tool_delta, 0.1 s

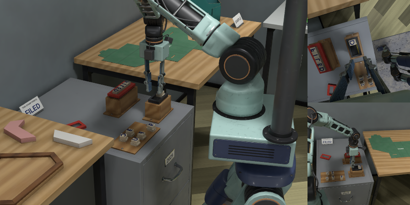R 4 840 1755, 1 100 0, 89 -1 -45, 35. Base. Camera 1694, 0 46 89, 100 0 0

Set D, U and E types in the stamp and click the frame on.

R437508515500500501500 B500500500
